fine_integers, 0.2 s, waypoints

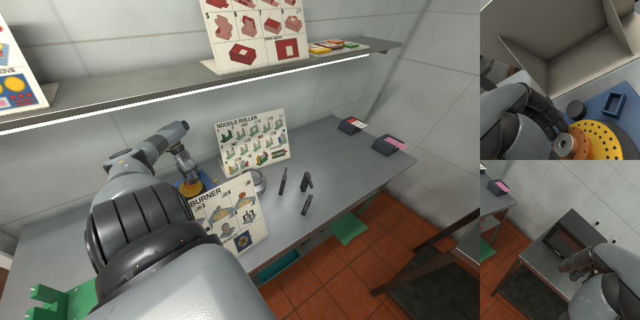R 511 -330 586, 0 0 -100, 100 0 0, 96, tips 17 -13 122, 29 106 123, 6 107 125, -18 107 121. L 234 673 116, -1 1 -100, -24 97 1, 34, tips 17 -22 123, 26 -72 125, 6 -72 125, -13 -40 66. Base. Head 54 43. Camera 99 68 768, 42 60 -68, 81 -58 0
51142,-32957,58593,-22197,-22222,9,9600,1684,-1273,12192,2906,10598,12349,560,10701,12461,-1797,10680,12108,23390,67292,11606,3817,-31082,-159,3351,1727,-2190,12340,2578,-7165,12458,560,-7219,12490,-1311,-4012,6574,0,0,0,9510,7491

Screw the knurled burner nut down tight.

51054,-32991,58622,-22206,-22227,1,9600,1682,-1267,12195,2905,10594,12350,560,10697,12462,-1797,10676,12109,23212,67196,11690,10618,-29568,-128,3314,1685,-2196,12343,2604,-7136,12451,560,-7187,12492,-1330,-4004,6590,2,2,-1,9508,7492
